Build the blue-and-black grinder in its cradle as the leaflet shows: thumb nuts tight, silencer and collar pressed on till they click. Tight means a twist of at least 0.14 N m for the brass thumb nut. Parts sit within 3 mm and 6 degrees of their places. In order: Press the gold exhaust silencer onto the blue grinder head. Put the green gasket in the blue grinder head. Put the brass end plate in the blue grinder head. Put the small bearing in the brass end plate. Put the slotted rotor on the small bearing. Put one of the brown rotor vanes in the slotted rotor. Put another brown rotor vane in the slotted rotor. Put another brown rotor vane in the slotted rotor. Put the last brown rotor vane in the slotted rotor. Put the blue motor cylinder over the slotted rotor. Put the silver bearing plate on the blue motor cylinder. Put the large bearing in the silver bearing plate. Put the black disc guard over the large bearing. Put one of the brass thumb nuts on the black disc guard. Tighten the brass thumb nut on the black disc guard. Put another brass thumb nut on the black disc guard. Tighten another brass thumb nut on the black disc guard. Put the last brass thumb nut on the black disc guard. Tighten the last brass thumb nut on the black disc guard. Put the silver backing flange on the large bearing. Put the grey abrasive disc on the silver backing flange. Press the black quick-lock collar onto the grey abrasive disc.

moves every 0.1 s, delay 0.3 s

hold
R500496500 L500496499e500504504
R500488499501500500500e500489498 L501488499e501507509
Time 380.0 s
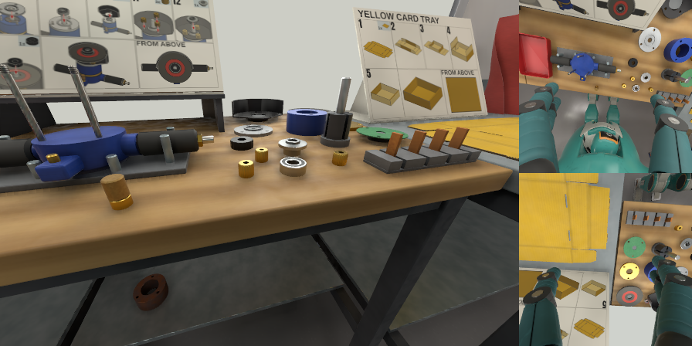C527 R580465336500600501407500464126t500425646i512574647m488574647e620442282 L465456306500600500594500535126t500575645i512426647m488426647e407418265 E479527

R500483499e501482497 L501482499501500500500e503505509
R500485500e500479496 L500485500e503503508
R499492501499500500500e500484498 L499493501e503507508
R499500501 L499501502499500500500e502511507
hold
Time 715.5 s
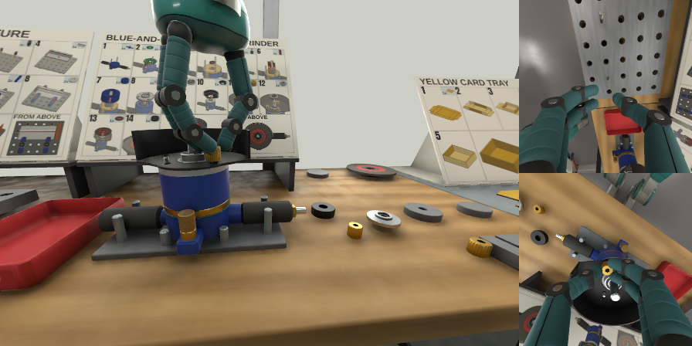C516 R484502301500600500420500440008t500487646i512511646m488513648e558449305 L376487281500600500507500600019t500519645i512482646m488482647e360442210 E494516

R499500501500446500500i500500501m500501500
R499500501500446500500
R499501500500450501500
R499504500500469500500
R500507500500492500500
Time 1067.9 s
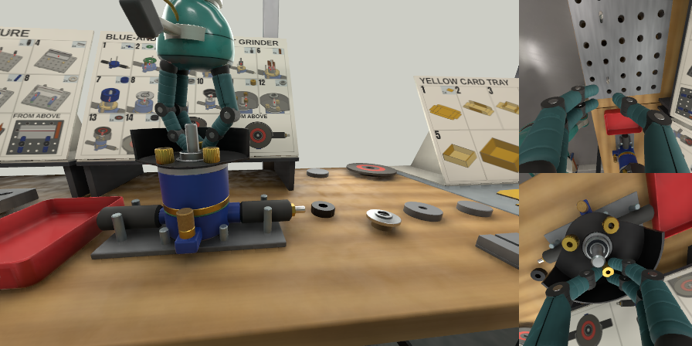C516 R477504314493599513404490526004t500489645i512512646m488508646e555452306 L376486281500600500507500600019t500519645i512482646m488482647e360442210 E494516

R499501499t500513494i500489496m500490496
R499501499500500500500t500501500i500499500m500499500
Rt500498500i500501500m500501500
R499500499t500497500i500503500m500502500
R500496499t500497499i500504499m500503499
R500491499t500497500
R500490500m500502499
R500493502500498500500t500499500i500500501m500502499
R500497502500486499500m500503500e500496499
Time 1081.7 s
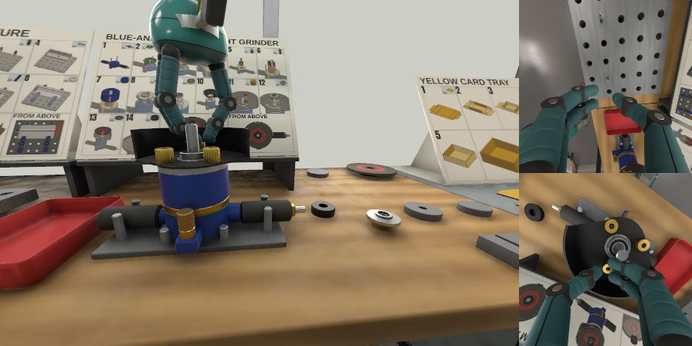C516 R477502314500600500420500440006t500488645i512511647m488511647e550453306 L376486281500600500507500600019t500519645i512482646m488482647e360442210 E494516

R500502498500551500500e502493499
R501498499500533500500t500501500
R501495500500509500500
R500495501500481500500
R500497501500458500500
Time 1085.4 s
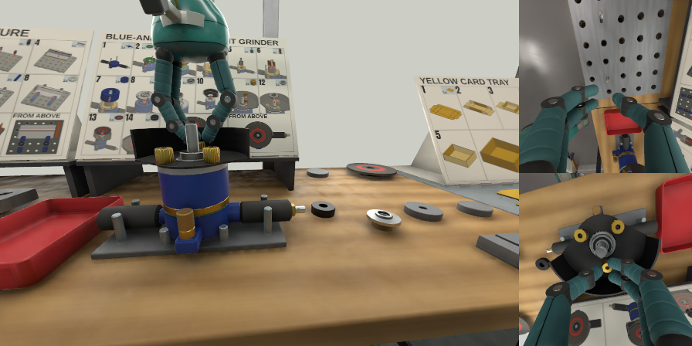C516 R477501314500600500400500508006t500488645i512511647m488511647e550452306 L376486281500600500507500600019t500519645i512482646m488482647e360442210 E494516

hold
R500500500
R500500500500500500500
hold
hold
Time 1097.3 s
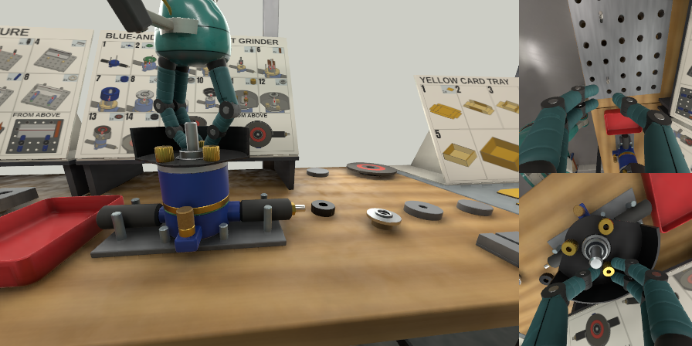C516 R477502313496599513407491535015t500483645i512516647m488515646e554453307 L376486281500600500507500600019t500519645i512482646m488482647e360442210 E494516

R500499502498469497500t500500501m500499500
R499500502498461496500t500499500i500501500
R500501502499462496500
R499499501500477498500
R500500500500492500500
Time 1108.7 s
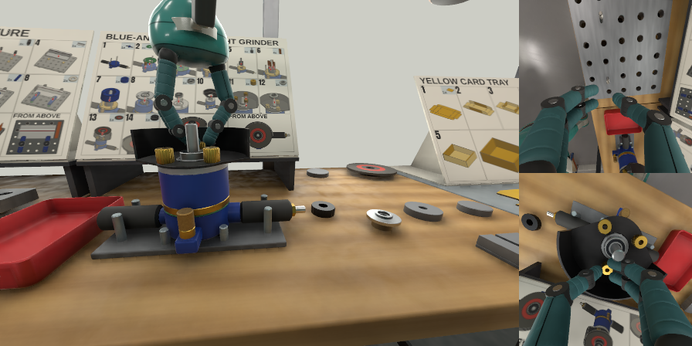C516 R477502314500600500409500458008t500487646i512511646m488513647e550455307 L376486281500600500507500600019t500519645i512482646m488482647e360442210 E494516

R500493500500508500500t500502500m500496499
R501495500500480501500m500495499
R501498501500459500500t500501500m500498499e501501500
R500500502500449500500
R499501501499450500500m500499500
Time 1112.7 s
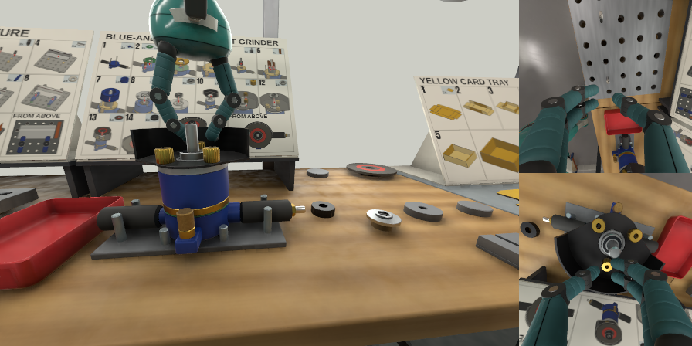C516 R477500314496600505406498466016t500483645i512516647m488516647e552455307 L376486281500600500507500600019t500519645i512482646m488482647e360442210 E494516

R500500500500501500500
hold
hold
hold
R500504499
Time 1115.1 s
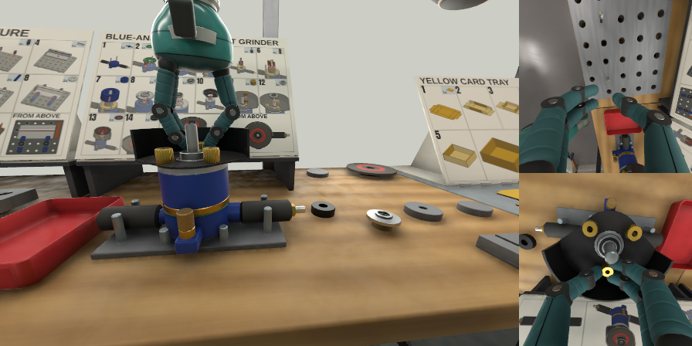C516 R477504314496600508403497477005t500488645i512512646m488509646e553456307 L376486281500600500507500600019t500519645i512482646m488482647e360442210 E494516

R500500498501532503500e502497500
R500500498501539504500
R500500498502537503500t500520490i500484493m500486494
R500500499502523502500m500485493
R500500500501509501500t500522488i500483492m500482491
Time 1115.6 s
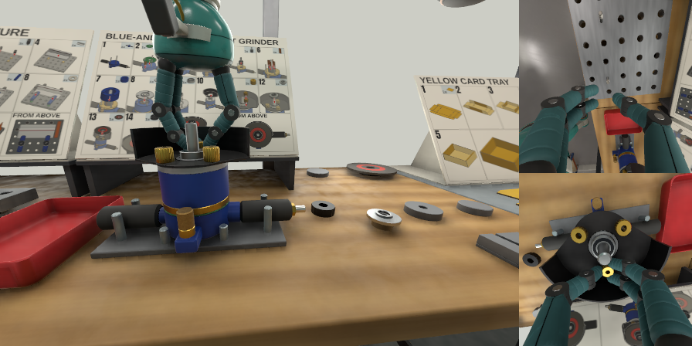C516 R477504314495599510401494508005t500489645i512511646m488509646e553456307 L376486281500600500507500600019t500519645i512482646m488482647e360442210 E494516

R500500500500502500500t500520490i500485493m500484492
Rt500522488i500483492m500482491
Rt500518491i500486494m500485493
Rt500506497i500495498m500495498
Rt500499500i500501500m500501500
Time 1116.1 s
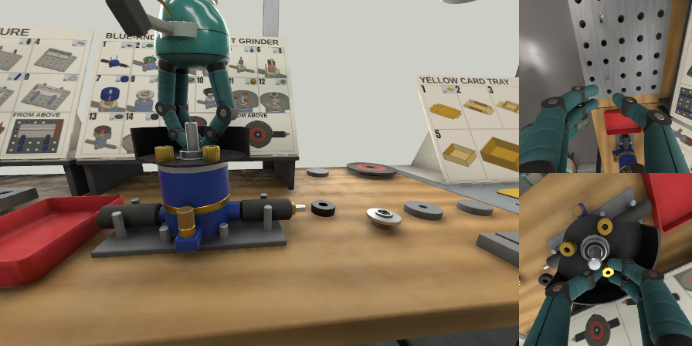C516 R477504314496599513407491536005t500489645i512511646m488511646e553455307 L376486281500600500507500600019t500519645i512482646m488482647e360442210 E494516

Rt500498500i500502500m500502500
Rt500497500i500503500m500503500
Ri500502500
R499500500t500498500
Rt500498500i500501500m500502500
Rm500503500
hold
R500499500m500504500
R500495500
R499490500m500504500
R499490501t500501500
R500494501499498500500i500499500m500503501
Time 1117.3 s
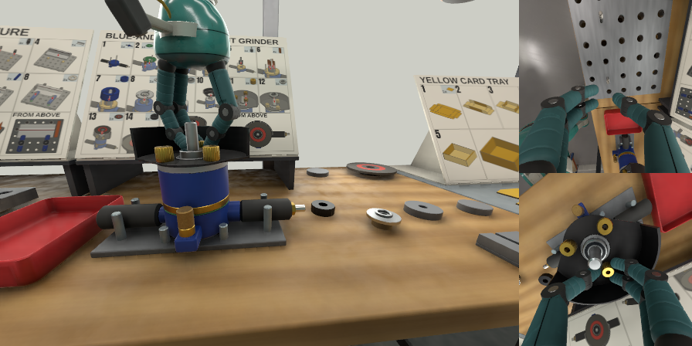C516 R477504314496599513407491536013t500484644i512515646m488513646e553455307 L376486281500600500507500600019t500519645i512482646m488482647e360442210 E494516

R501498502499484498500t500500501i500500499m500501501e502496499
R501500502499468497500t500499501i500501500
R499500502498461497500t500498501m500499500
R499501501498463496500
R499499501500477497500
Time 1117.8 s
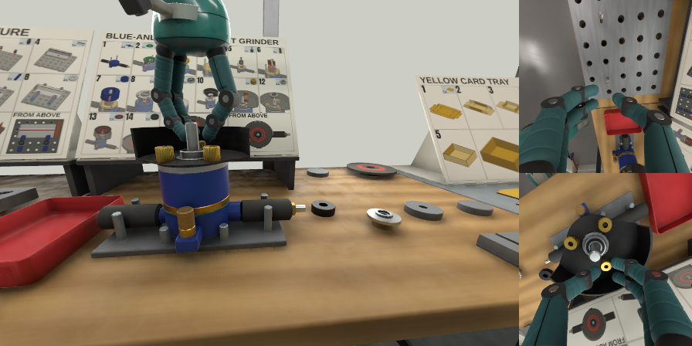C516 R477500314496599512404492526015t500485645i512515646m488517647e553453306 L376486281500600500507500600019t500519645i512482646m488482647e360442210 E494516

R500500500500492499500
hold
hold
hold
R500504500
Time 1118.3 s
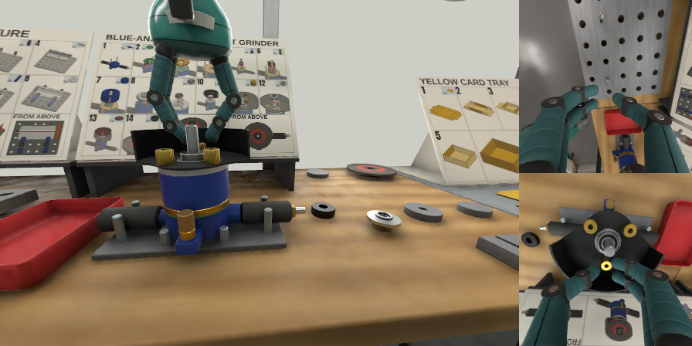C516 R476501314496600508403498477017t500483645i512516646m488517647e552455306 L376487281500600500507500600019t500519645i512482646m488482647e360442210 E494516

R501507499
R501509499500499500500
R501508500
R500505500
R500502500
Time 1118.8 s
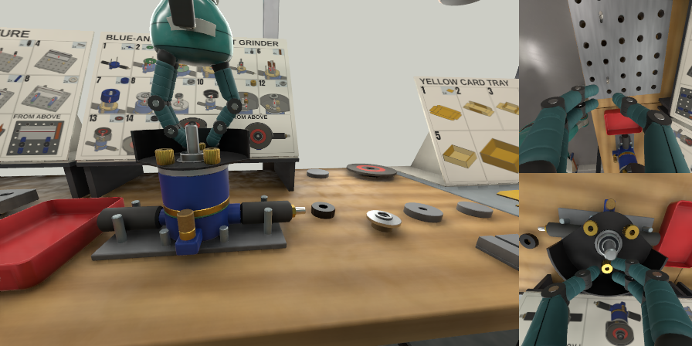C516 R477503314496600507403497477017t500483645i512516646m488517647e553456307 L376487281500600500507500600019t500519645i512482646m488482647e360442210 E494516

hold
Ri500501501
Rt500504500i500497501m500495500
Rt500505500
Rt500505500i500496500m500495500
Ri500495500m500494500
Rt500500499i500494500m500499500
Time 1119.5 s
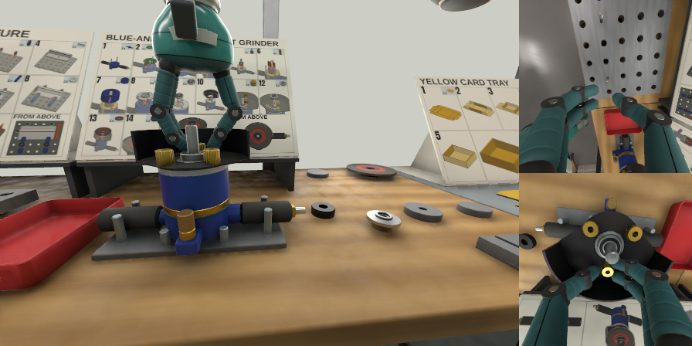C516 R477505314495600507403497476016t500483646i512516646m488516647e553457307 L376487281500600500507500600019t500519645i512482646m488482647e360442210 E494516

Rt500502499i500499499m500498499
Rt500512495i500492497m500491496
Rt500523489i500485493m500484492
Rt500528484i500479490m500479489
Rt500526485m500480490
Rt500525486
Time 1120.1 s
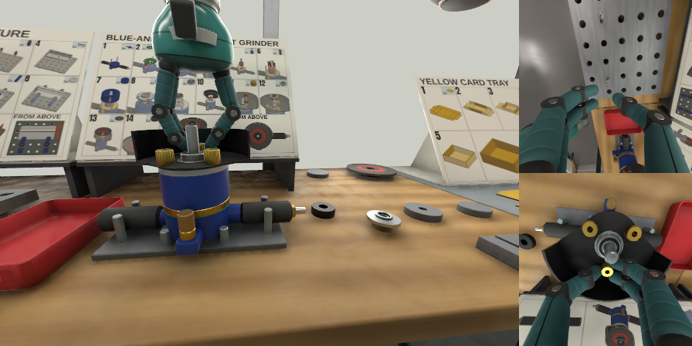C516 R477504314495600507403497476008t500487645i512513646m488511647e553457307 L376487281500600500507500600019t500519645i512482646m488482647e360442210 E494516

R500500499501503500500m500481491
R500500499501517502500
R500500499501532503500
R500500498501539504500e500496500
R500500499502537503500
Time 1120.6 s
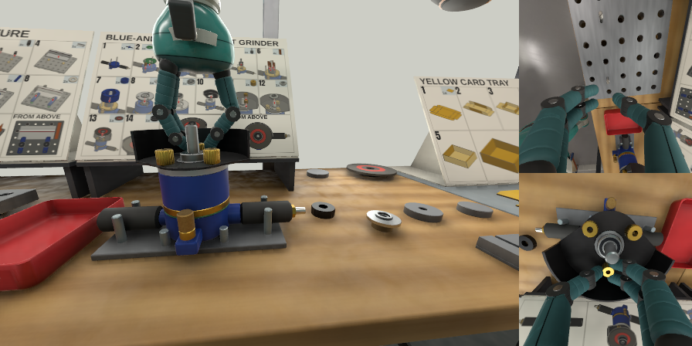C516 R477505314495600508402497481005t500489645i512512646m488510646e553457307 L376487281500600500507500600019t500519645i512482646m488482647e360442210 E494516

R500500499501523502500
R500500500501509501500
hold
R500500500500500500500
Rt500518491i500485494m500485494
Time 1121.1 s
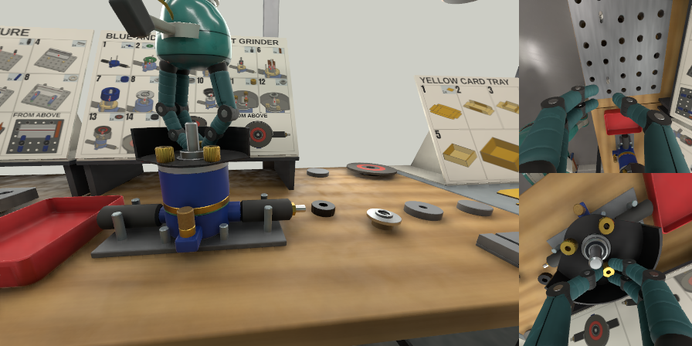C516 R477504314496599513407492535005t500489645i512512646m488510646e553455307 L376486281500600500507500600019t500519645i512482646m488482647e360442210 E494516

R499500500t500506497i500495498m500495498
Rt500499500i500501500m500501500
Rt500498500i500502500m500502500
Rt500497500i500503500m500503500
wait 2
Ri500501500m500503500
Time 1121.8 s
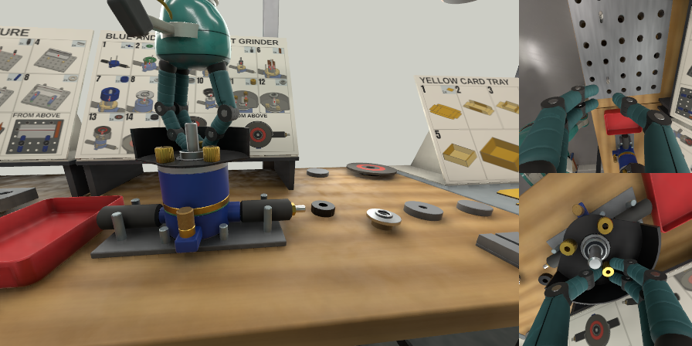C516 R477504314496599513407491535009t500487645i512515646m488512647e553455307 L376486281500600500507500600019t500519645i512482646m488482647e360442210 E494516

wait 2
Rt500498500m500504500
R500495500
R500490500
R499490501m500503500
R500494501500498499500t500501500i500498499
R500497501499484498500t500499500i500499500
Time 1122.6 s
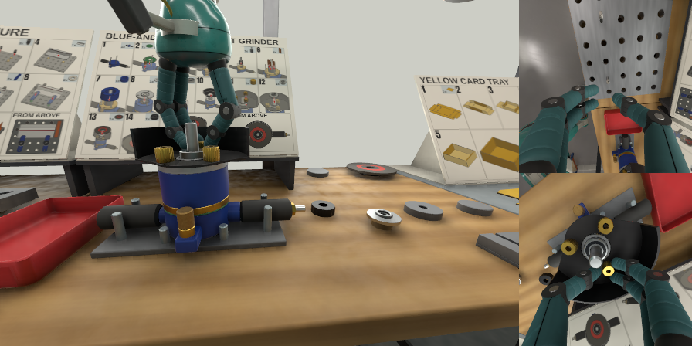C516 R477503314495599513407491535014t500485644i512517646m488514646e553455307 L376486281500600500507500600019t500519645i512482646m488482647e360442210 E494516

R500499502498468497500t500499501
R500500502498461497500t500498501
R499500501499463497500i500501501m500500501e499500500
R499500501500477498500
R500500500500492499500
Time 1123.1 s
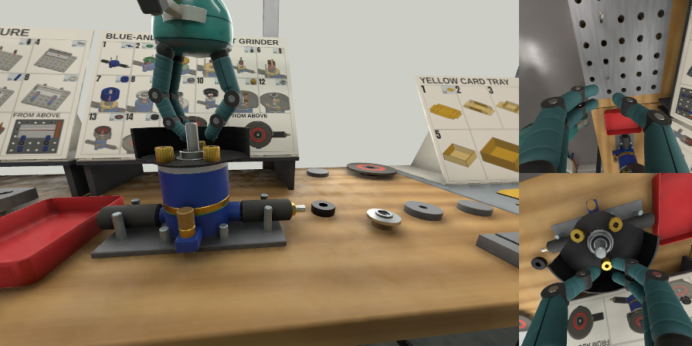C516 R477500314495599510400495504016t500484645i512516646m488517646e553454307 L376486281500600500507500600019t500519645i512482646m488482647e360442210 E494516

hold
hold
hold
R500504499
R500507499
R500509499
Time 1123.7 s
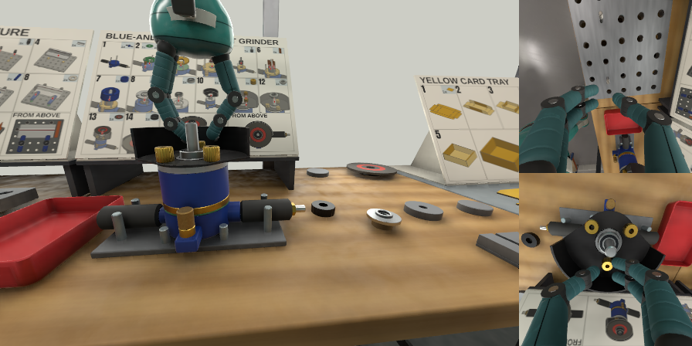C516 R477500314495600508403497477017t500483645i512517647m488517647e553454307 L376486281500600500507500600019t500519645i512482646m488482647e360442210 E494516

R500508500
R500505500
R500502500
hold
hold
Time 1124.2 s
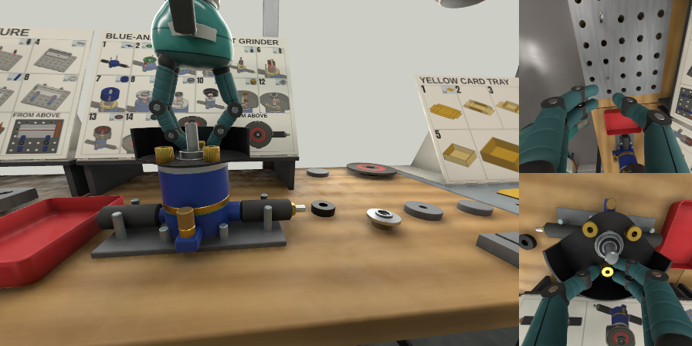C516 R477504314495600508403497477017t500483645i512517647m488517647e553456307 L376486281500600500507500600019t500519645i512482646m488482647e360442210 E494516

Rt500505500i500495500m500494500
hold
Ri500495500m500494500
Rt500499500i500495500m500494500
Ri500494500m500499500
Rm500499499
Rt500507497i500496498m500494497
Rt500518493i500489495m500486494
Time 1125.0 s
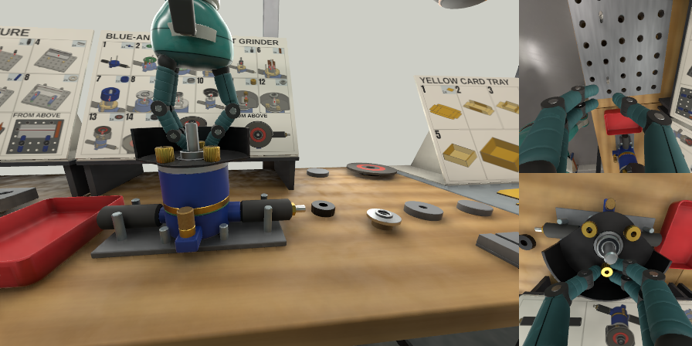C516 R476504314495600508403497477011t500484646i512513647m488512648e553456307 L376486281500600500507500600019t500519645i512482646m488482647e360442210 E494516

Rt500526487i500482491m500479491
Rt500527485i500480490m500478489
Ri500480490m500479490
Rt500525486i500480490
hold
R501501499500509501500
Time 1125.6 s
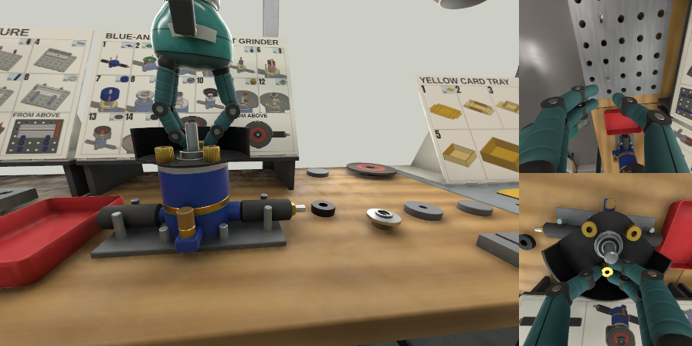C516 R477504314495600508403497477005t500488645i512511646m488509646e553456307 L376486281500600500507500600019t500519645i512482646m488482647e360442210 E494516

R501501499501526502500
R501501499501539503500
R501501499502544503500
R501501499502535502500e497494499
R501500501501517501500t500524487i500482492m500476488
hold
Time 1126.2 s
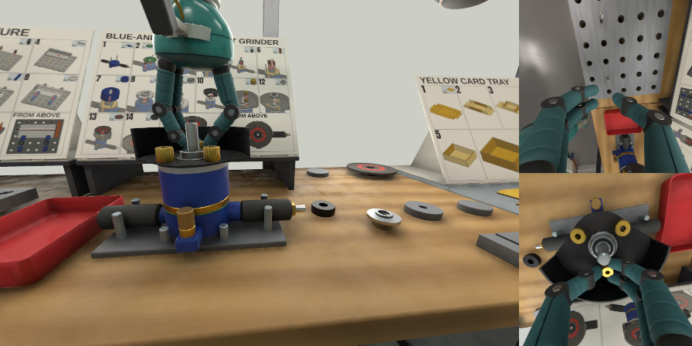C516 R477504314495599510401494510005t500488644i512511646m488509647e553456307 L376486281500600500507500600019t500519645i512482646m488482647e360442210 E494516

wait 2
R501501501t500512494i500491496m500487494
Rt500501500i500500499m500499500
Rt500498500i500502500m500501500
R501500501t500497500i500503500m500503500
R500495501t500495500i500504500m500504500
R500490501i500503500
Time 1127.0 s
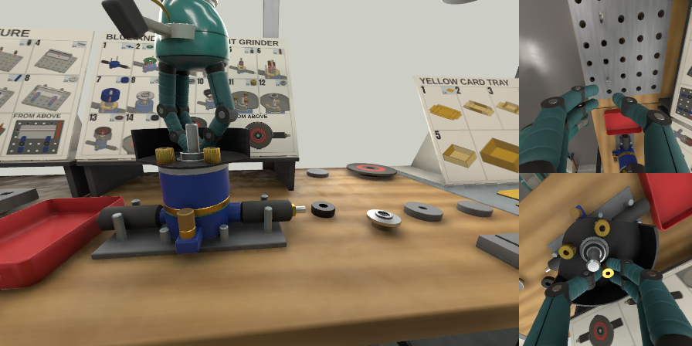C516 R477504313496599513409491540005t500489644i512509646m488512647e553455307 L376486281500600500507500600019t500519645i512482646m488482647e360442210 E494516

R500490501t500499500i500502500m500503500
R501493501500497500500
R500497502499482499500t500500501i500502500m500503499
R499499502498466497500t500499501i500502501m500501500
R499500502499458496500t500498501m500500499
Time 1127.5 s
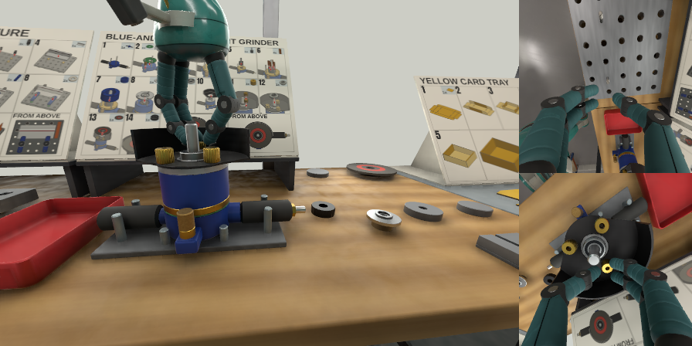C516 R477501314496599513409491540013t500484644i512514646m488515648e553453306 L376486281500600500507500600019t500519645i512482646m488482647e360442210 E494516

R499500501499460497500
R500500501499475498500
R500500500500491499500
hold
hold
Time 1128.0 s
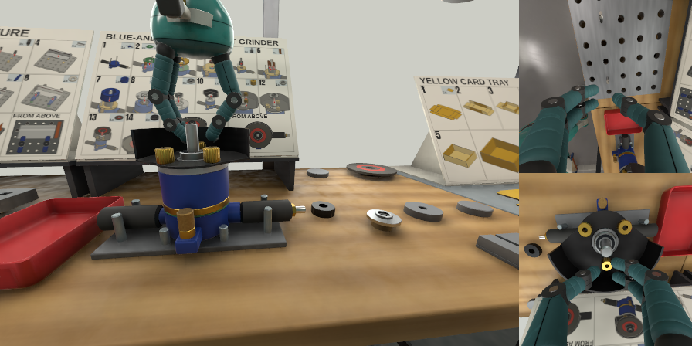C516 R477501314495600508401496485016t500483645i512516647m488517647e553455307 L376486281500600500507500600019t500519645i512482646m488482647e360442210 E494516

hold
R500504500
R500507500
R500509499500499500500
R500509499
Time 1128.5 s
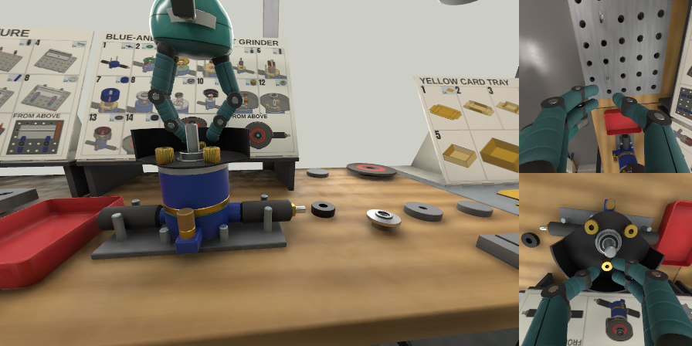C516 R477501314495600508403497477016t500483645i512516647m488517646e553455307 L376486281500600500507500600019t500519645i512482646m488482647e360442210 E494516

R500506500500500500500
hold
Ri500501500
hold
Rt500504500i500497500m500496500
Rm500495500
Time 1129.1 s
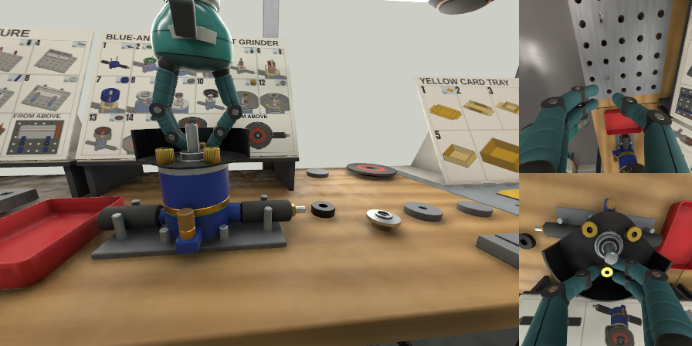C516 R477504314495600508403497476016t500483645i512516646m488517646e553457307 L376486281500600500507500600019t500519645i512482646m488482647e360442210 E494516

Rt500505500
Rt500499500i500496500m500495500
Rt500499500i500496500m500495500
Ri500496500m500500499
Rt500501499i500501500m500499499
Rt500512496i500494498m500492497
Rt500521490i500486494m500484494
Rt500527485i500479490m500479490
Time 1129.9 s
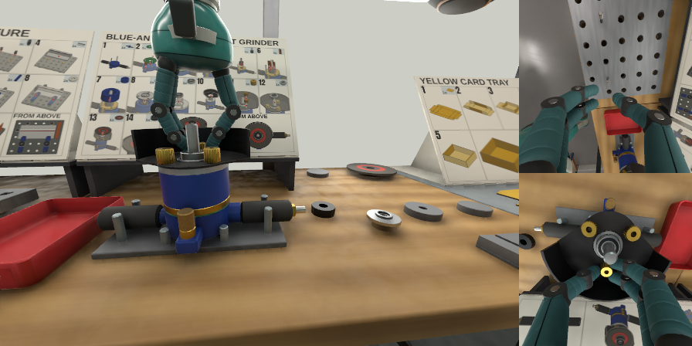C516 R476504314495600508403497476011t500484646i512513646m488511647e553457307 L376486281500600500507500600019t500519645i512482646m488482647e360442210 E494516

Rt500525486
hold
hold
R500500499501518501500m500482491e501496500
R500500499501537503500
R500500498501543504500
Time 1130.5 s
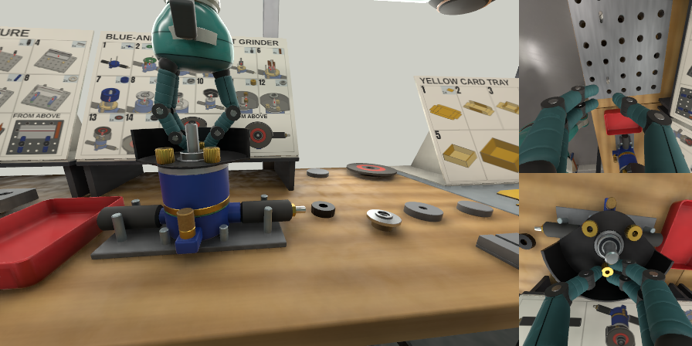C516 R477504314495600508403497476005t500488644i512512645m488508646e553458307 L376486281500600500507500600019t500519645i512482646m488482647e360442210 E494516

R500500499502540503500
R500500500502526502500
Ri500484492m500477489
hold
hold
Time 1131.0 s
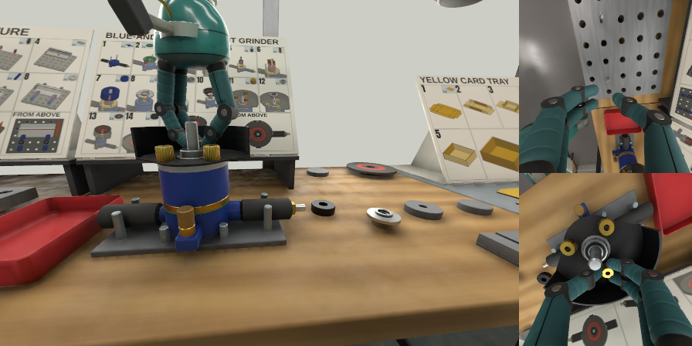C516 R477504314496599512406492532005t500488644i512510645m488511646e553456307 L376486281500600500507500600019t500519645i512482646m488482647e360442210 E494516

hold
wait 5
Rt500512495i500492497m500487495
R500500501500501500500t500501500i500499500m500499500
Rt500498500i500502500m500501500
R500500501t500497500i500503500m500502500
